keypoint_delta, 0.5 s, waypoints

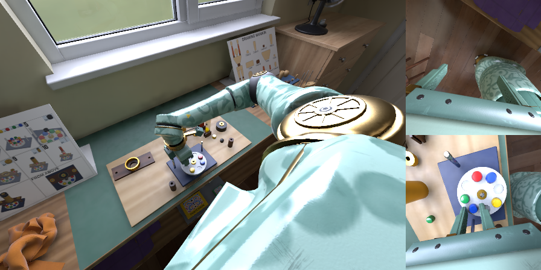R -74 541 335, 11 99 8, 60 0 -80, 27. L -308 653 -216, 0 100 0, 61 0 79, 110. Base. Head -52 49. Camera 1326, 0 76 65, 100 0 0

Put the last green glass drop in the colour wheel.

R473474537480502504499502484 L500500500 B500500500
